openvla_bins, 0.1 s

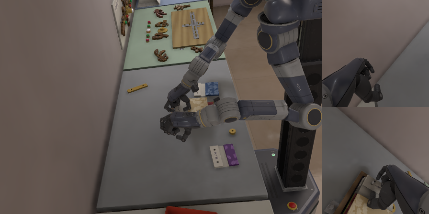R 82 21 1465, 18 79 58, -98 14 12, 24, tips 18 20 108, 17 72 108, 6 45 63, -10 43 56, -22 42 51. L 34 103 1163, -42 75 52, 88 48 1, 22, tips 16 -21 107, 17 -72 108, 6 -44 74, -10 -40 66, -22 -39 60. Base. Camera 944, -14 -79 -60

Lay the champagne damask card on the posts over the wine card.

127 121 126 128 126 129 60 127 129 127 128 128 128 128 128 130 128 127 130 128 127 129 128 128 128 128 128 128 58 128 128 128 128 128 128 128 128 128 128 128 128 128 128 128 128 128 128
